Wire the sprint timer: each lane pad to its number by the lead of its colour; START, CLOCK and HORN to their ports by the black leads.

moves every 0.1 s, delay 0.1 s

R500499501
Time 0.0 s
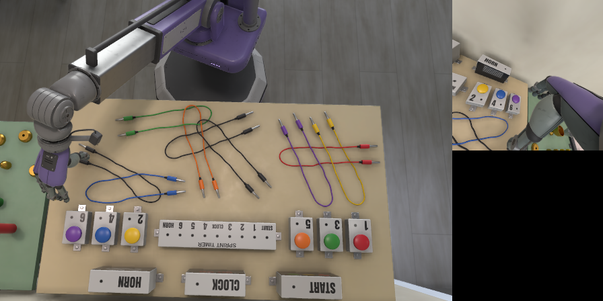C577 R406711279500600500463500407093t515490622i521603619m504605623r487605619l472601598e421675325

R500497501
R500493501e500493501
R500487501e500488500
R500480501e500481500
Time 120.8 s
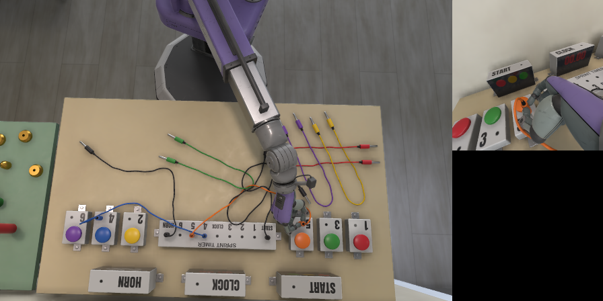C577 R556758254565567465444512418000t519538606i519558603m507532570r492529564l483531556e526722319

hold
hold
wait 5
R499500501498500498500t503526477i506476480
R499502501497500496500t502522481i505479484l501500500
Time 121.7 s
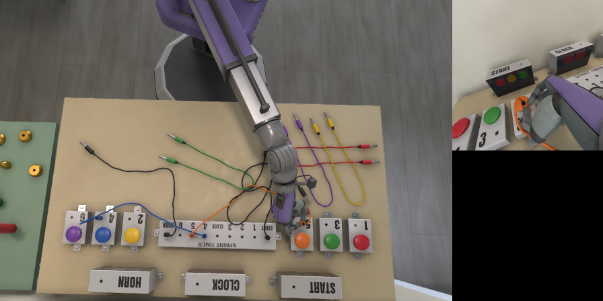C577 R556759254565567465444512418000t519538606i519558603m507532570r492529564l483531556e527723319

R498502500497500495500t501519484i504482487
R498502500497500495500t502518486i504484489
R499502500t501517487i503485490
R499503501t501516488i503486491r500500499
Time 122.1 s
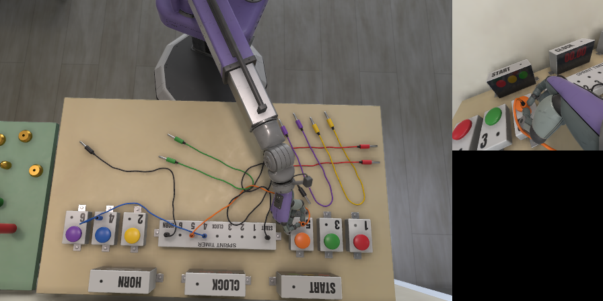C577 R556760254569562463445512418000t518537606i519557603m507532570r492529564l483531556e525726320

R499503501t501515489i503487491
R499502501t501514490i502487492
R500502501
R500502501i502488492
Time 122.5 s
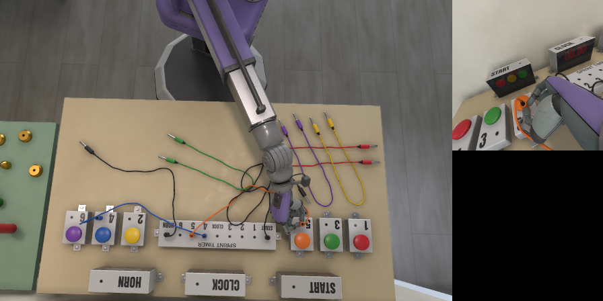C577 R556761254570561463445512418000t518537606i519557603m507532570r492529564l483531556e525728320

hold
R499499500
Rt502513491
Ri501489492
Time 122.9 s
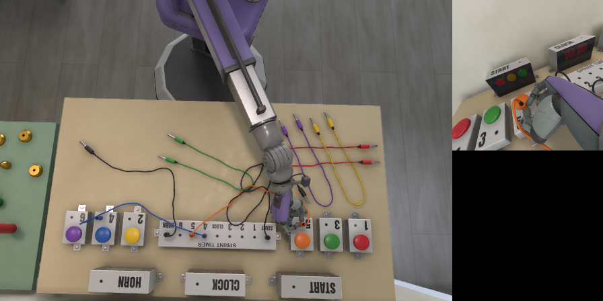C577 R556762254570561463445513418000t517537605i520557604m507532570r492529564l483531556e525728320

hold
hold
R499501501
R499502501
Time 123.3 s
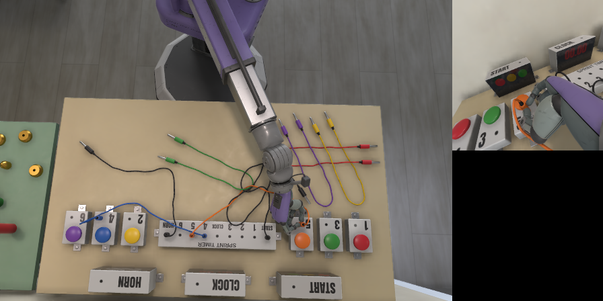C577 R556762254570561463445513418000t517537605i520557604m507532570r492529564l483531556e525728320

hold
hold
hold
Rt502511492i501490494m500500502r500501500l500500502
Rt501504496i500497497m500501508r500501506l501499505
